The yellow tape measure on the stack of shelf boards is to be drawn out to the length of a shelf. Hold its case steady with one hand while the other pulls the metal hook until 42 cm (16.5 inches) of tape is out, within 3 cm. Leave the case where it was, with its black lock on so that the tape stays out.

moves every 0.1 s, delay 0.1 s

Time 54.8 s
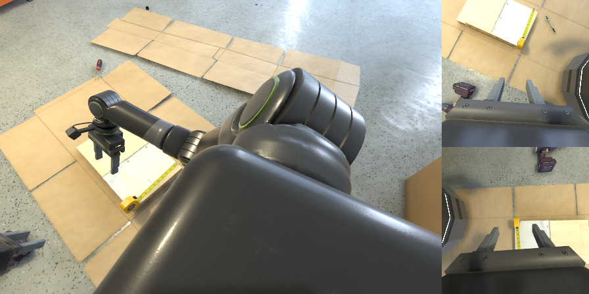C557 R411663340473591467423500563072e490619324 L377665284517591539592500460046e425616217

R500519500e499520500 L500519499e498519500
R501519499e499520500 L500519499e498519500
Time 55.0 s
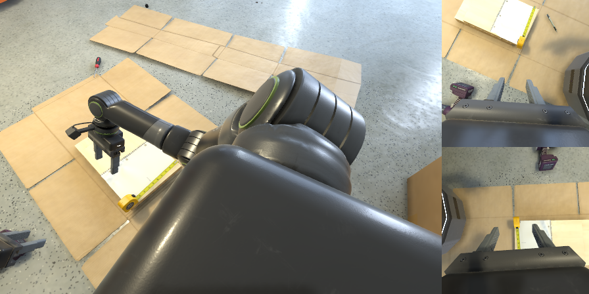C556 R409667342473591467423500564072e488623326 L375669287517591538592500460046e422620219

R501520499e499520500 L501520499e499519500
R500519499e499519500 L501519500e499519501
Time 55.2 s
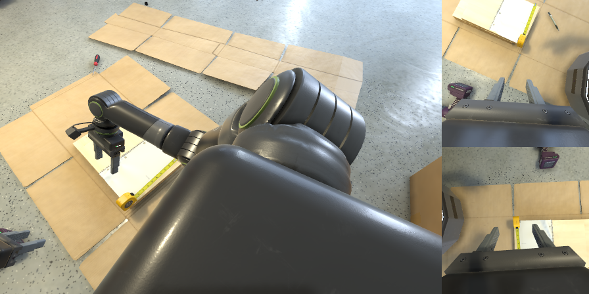C556 R412666342473591467423500564072e492623326 L378668286517591539592500460046e426621219

R500518500e498519500 L500518500e498519501
R500519500e499520500 L500519500e498519501
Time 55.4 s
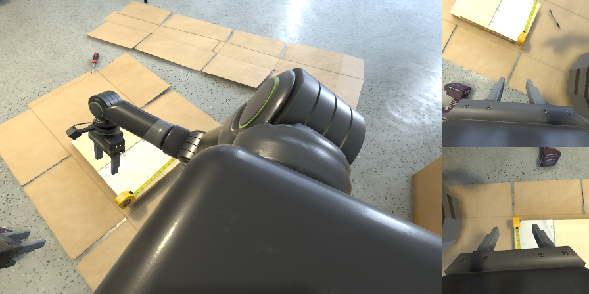C557 R407665340473591467423500563072e487621325 L374667285517591539592500460046e421619218

R501520500e499520500 L500520499e498520500
R501521499e499520500 L501521499e499520500
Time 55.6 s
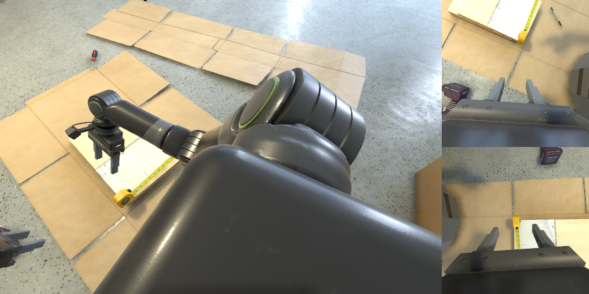C557 R408667341473591467423500564072e487624325 L374670286517591538592500460046e421621218

R500519499e499520500 L501520500e499519500
R500518499e499519500 L500518500e498519501
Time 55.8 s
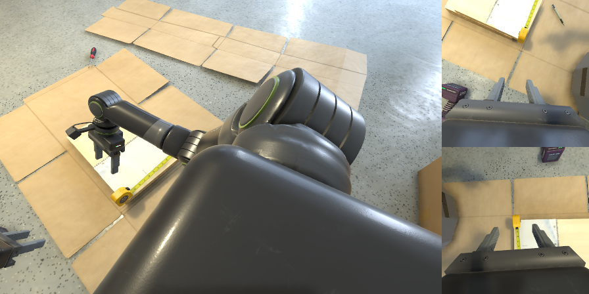C557 R410665342473591467423500564072e490623326 L376668287517591538591500460046e423620219

R500519500e499519500 L500519500e498519500
R500519500e499519500 L500519499e499519500
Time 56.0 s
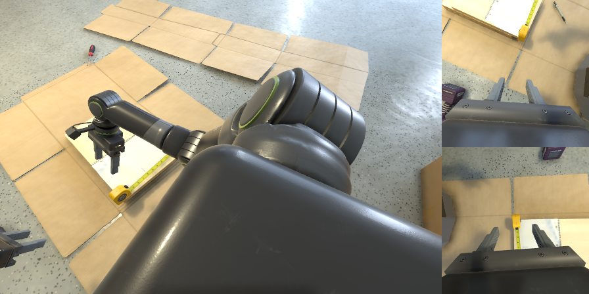C557 R410667340473591467423500563072e490623325 L377669285517591539592500460046e424621218

R500519500e499519500 L501519499e499519500
R500519500e499519500 L500520500e499519500
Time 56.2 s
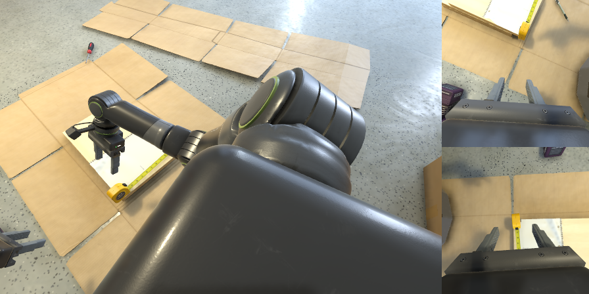C556 R409664342473591467423500564072e488622327 L375666287517591539592500460046e422619220

R500520500e499520500 L500520500e498519501
R500519500e499520500 L500519500e499520500
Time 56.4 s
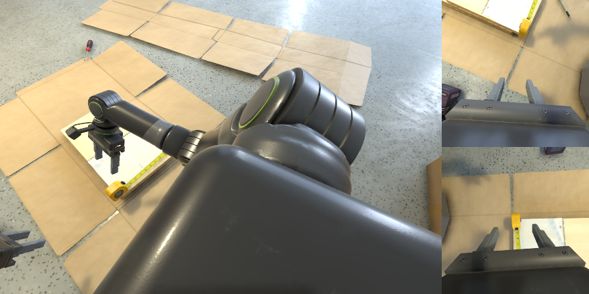C556 R411666340473591467422500563072e491623325 L378669284517591539592500461046e425620217

R501519499e499520500 L500519499e499520500
R501519499e499520500 L501520499e499519500
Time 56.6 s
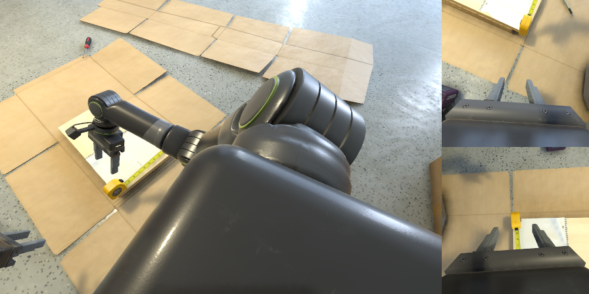C557 R408667339473591467423500564072e488624323 L374670284517591538592500460046e421621216

R500519499e499519500 L501519500e499519500
R500518500e499519500 L500518500e499519501
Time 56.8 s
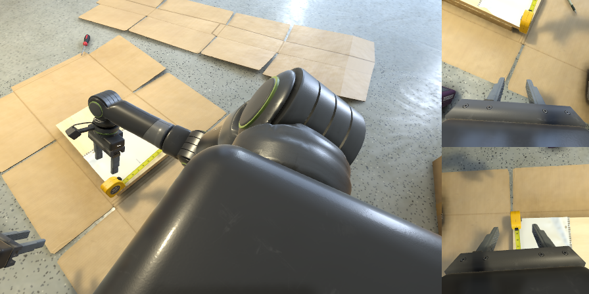C556 R409666343473591467423500564072e488622326 L375668287517591538591500459046e422619220

R500518500e499520500 L500518500e498519500
R500519500e499520500 L500519500e499520500
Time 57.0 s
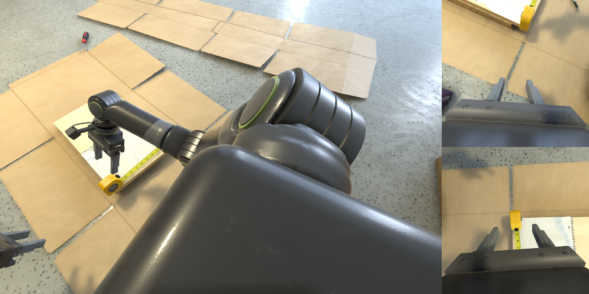C557 R411667344473591467423500564072e490625328 L377670289517591538591500459046e424622221

R500517500e499520501 L500517500e499520500
R500514500e499519501 L500513500e499519500
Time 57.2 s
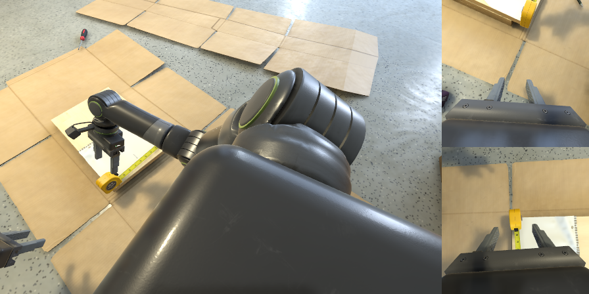C556 R410665343473591467423500564072e490622327 L376668287517591538592500460046e423619220

R500510500e499514501 L500510500e499514500
R500506499e500507500 L501507499e499507500
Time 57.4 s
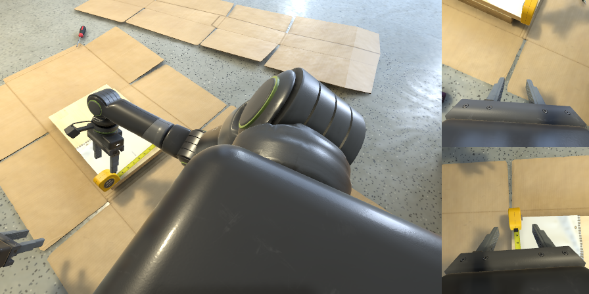C556 R407663345473591467423500564072e487622329 L374666290517591538592500460046e421619222

hold
hold
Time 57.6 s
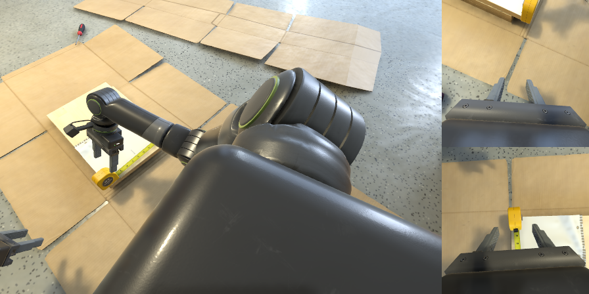C557 R408662342473591467423500564072e487621326 L374665286517591539592500460046e421618219

L500500500
hold
R501500500
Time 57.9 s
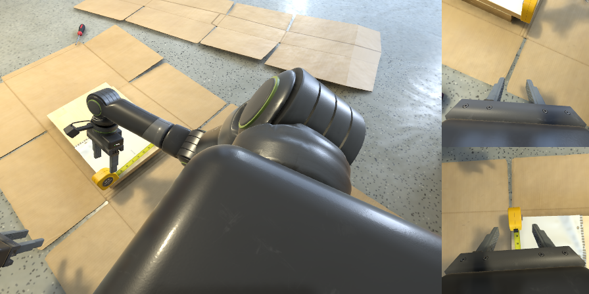C557 R408663342473591467423500564072e487621326 L374665286517591539592500460046e421618219

R500501500
R496510496
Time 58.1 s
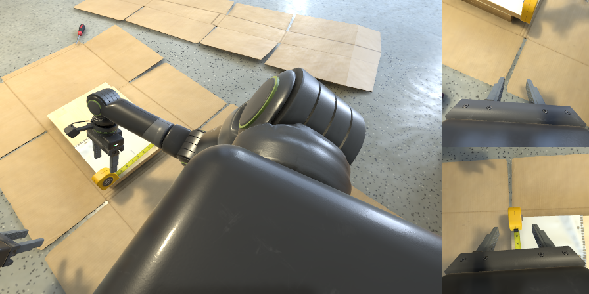C557 R408663342473591467423500564072e487621326 L374665286517591539592500460046e421618219

R492522492
R490530489
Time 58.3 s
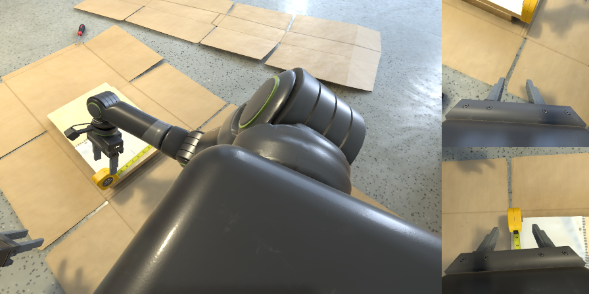C557 R407665341473591467423500564072e487621326 L374665286517591539592500460046e421618219

R490532488
R491527490
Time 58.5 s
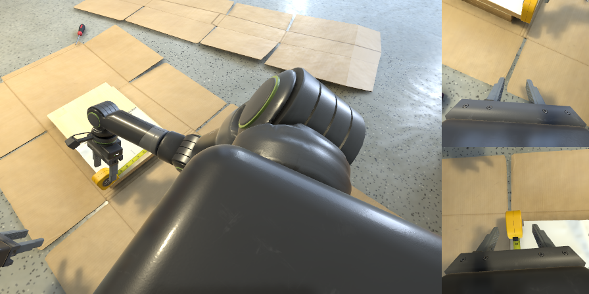C557 R404673338473590467423500564072e485621323 L374665286517591538592500460046e421618219

R494519493
R497510497
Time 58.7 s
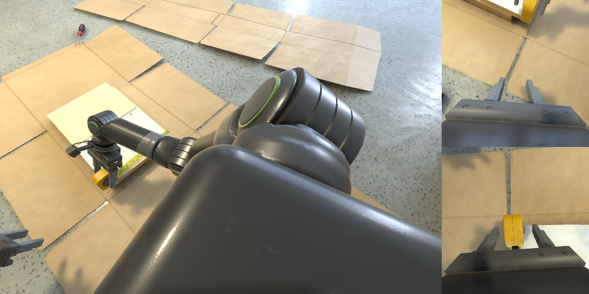C557 R403679336473590467423500564072e482621321 L374665286517591538592500460046e421618219

hold
R500499499
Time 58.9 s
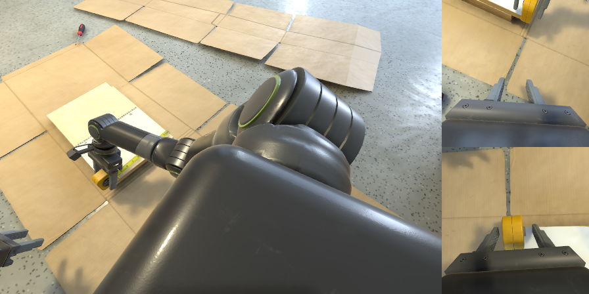C557 R402681335473591467423500564072e481621320 L374665286517591538592500460046e421618219

R500499499500500500460
R500499500500500500460
R500499500500500500460
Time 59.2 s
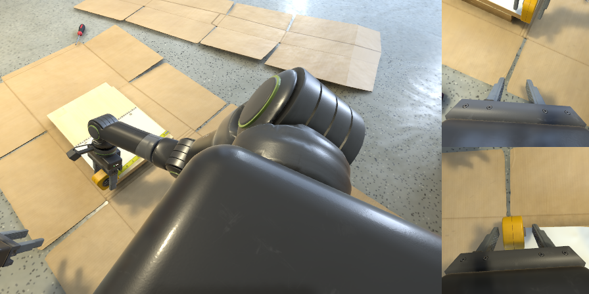C557 R402681335473591467423500564072e481621320 L374665286517591539592500460046e421618219

hold
R501499500500500500460
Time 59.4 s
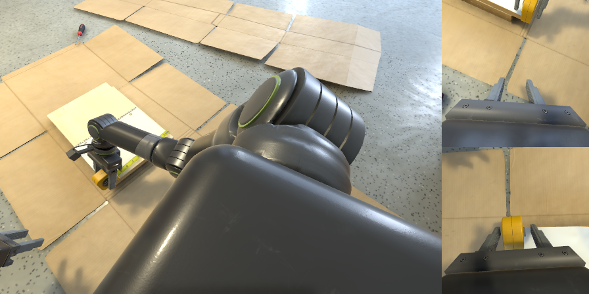C557 R402681335473591467423500564058e481621320 L374665286517591539592500460046e421618219

R500499500500500500460
R500499500500500500490
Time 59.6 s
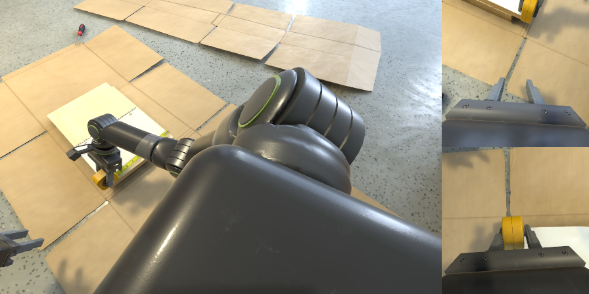C557 R402681335473591467423500564039e481621320 L374665286517591539592500460046e421618219

R500493500500500500490
R500486500500500500490
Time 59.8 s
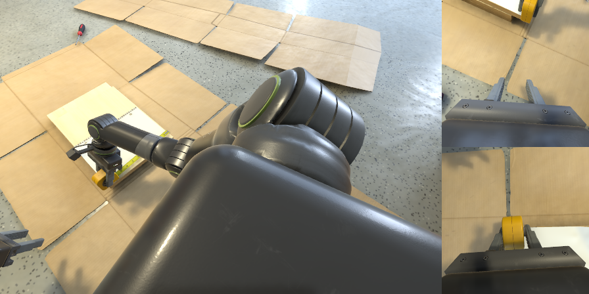C557 R402681335473591467423500564039e481621320 L374665286517591539592500460046e421618219

R500482500
R501483500
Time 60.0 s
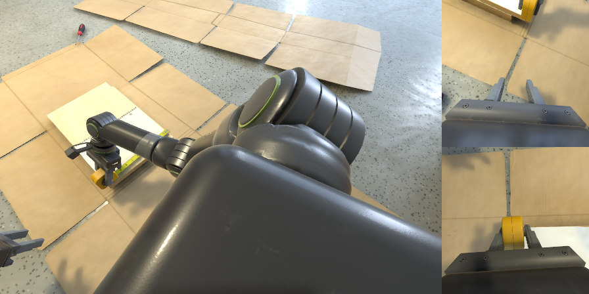C557 R402678335473591467423500564039e482621320 L374665286517591538592500460046e422618219

R501489500
R500496500
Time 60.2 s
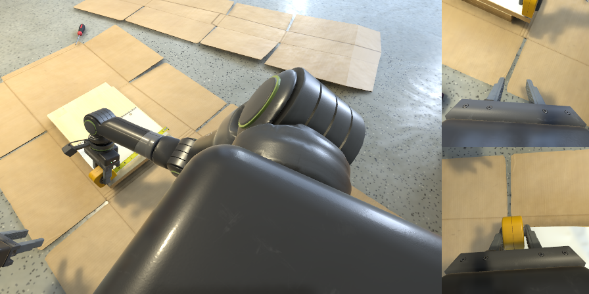C557 R402675335473591467423500564039e482621320 L374665286517591539592500460046e422618219

hold
hold
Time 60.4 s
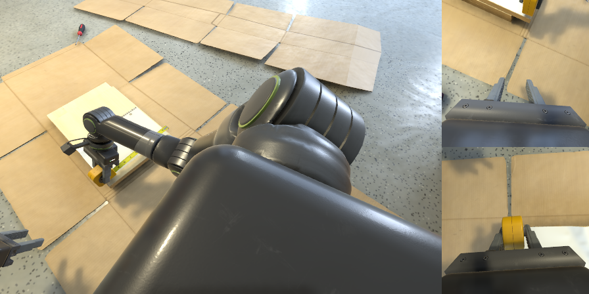C557 R402674335473591467423501564039e482621321 L374665286517591539592500460046e422618219

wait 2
R496498504501504500500
R492496509501509500500
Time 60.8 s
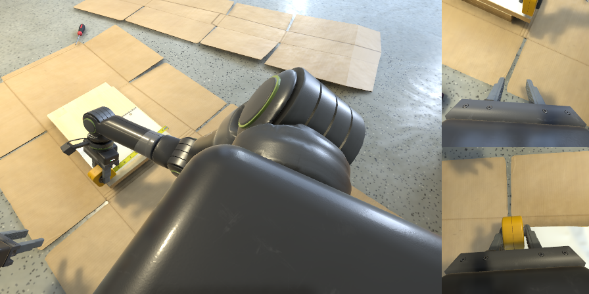C557 R402674335473591467423500564039e482621321 L374665286517591538592500460046e422618219

R488495513500514500500
R485495517500518501500
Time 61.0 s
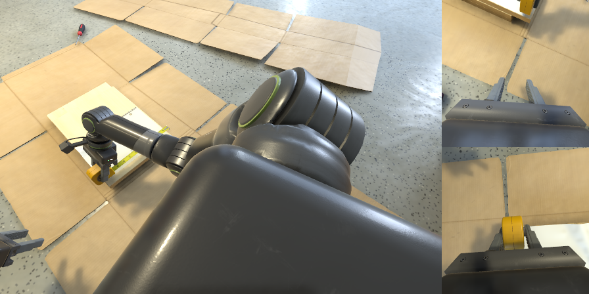C557 R401674337472591469426500567039e481620321 L374665286517591538592500460046e422618219

R484494518500519501500
R485494518500519500500
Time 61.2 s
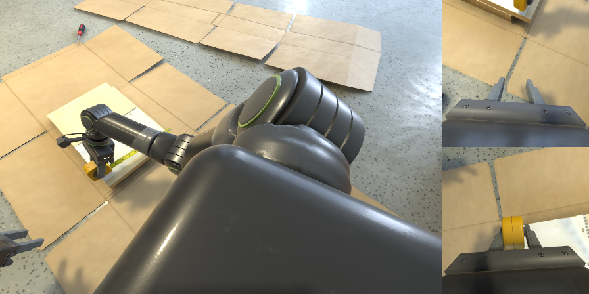C557 R398673340468591472434500575039e480619322 L374665286517591538592500460046e422618219

R486496518500519500500
R486496518501518500500
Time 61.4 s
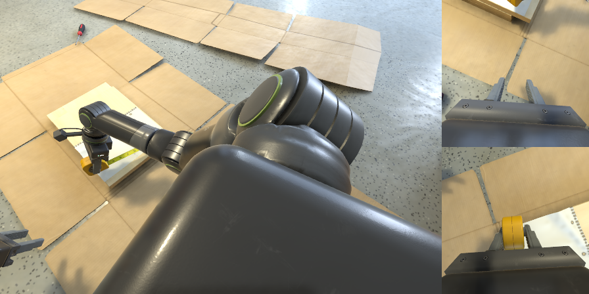C557 R394672344464590477446500584039e478618323 L374665286517591538592500460046e422618219

R488497517501518500500
R489497516500519500500
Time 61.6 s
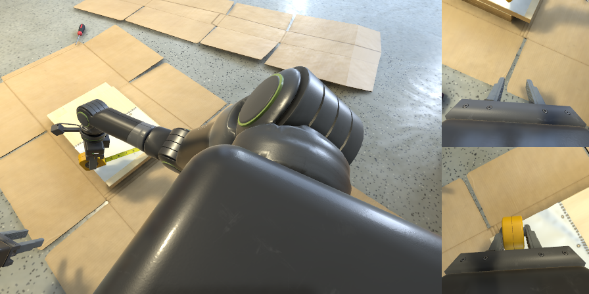C557 R391671349461591484462500592039e477616324 L374665286517591538592500460046e422618219

R491498515500519500500
R491498515501519500500
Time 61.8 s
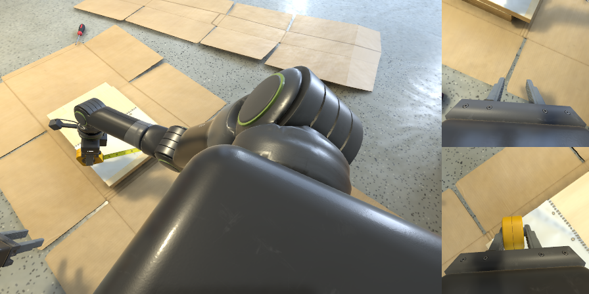C557 R388671353459591489476500597039e475615325 L374665286517591538592500460046e422618219

R491498515501518500500
R493498514500518500500
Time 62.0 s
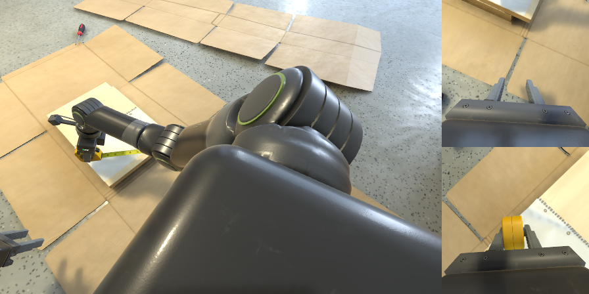C557 R387671355458591494487500599039e474614325 L374665286517591538592500460046e422618219

R495498513500519500500
R495498513501519500500
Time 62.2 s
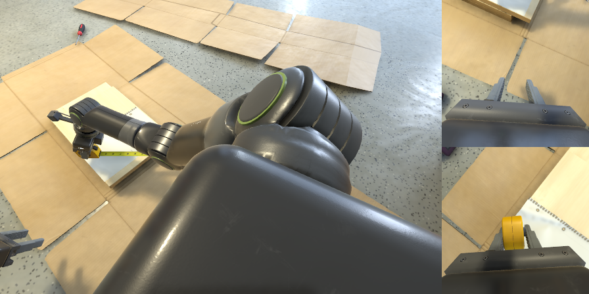C557 R384671359458591502504500600039e472612325 L374665286517591538592500460046e422618219

R497498512501518500500
R498498511500518501500
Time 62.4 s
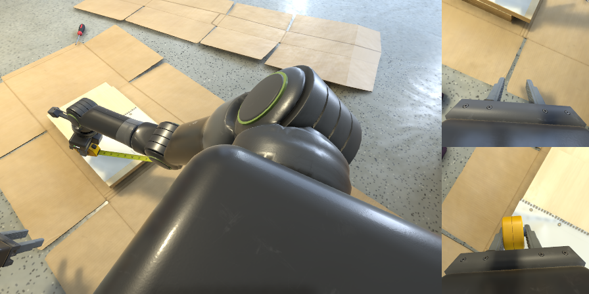C557 R383671362459591508519500598039e470611325 L374665286517591538592500460046e422618219

R499498509500519501500
R500498508500519500500
